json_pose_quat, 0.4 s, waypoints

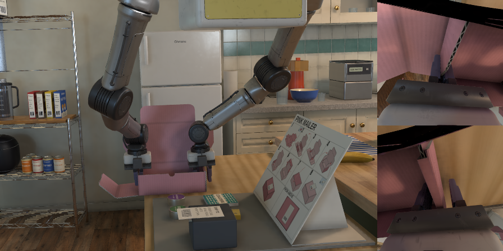R 376 1 29, 0 -5 -100, -19 -98 5, 38. L 420 227 32, 0 0 -100, -19 -98 0, 5. Base. Camera -1168 486 506, 95 -27 -17, -28 -96 -3
{"right": {"position": [0.376, 0.001, 0.029], "rotation": [0.026, 0.995, -0.094, 0.001], "gripper": 0.038}, "left": {"position": [0.420, 0.227, 0.032], "rotation": [0.002, 0.995, -0.098, 0.000], "gripper": 0.005}, "base": [0.000, 0.000, 0.000]}

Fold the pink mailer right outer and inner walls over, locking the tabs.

{"right": {"position": [0.375, 0.001, 0.037], "rotation": [0.001, 0.996, -0.094, 0.000], "gripper": 0.008}, "left": {"position": [0.420, 0.229, 0.079], "rotation": [-0.001, 0.992, -0.124, -0.001], "gripper": 0.060}}
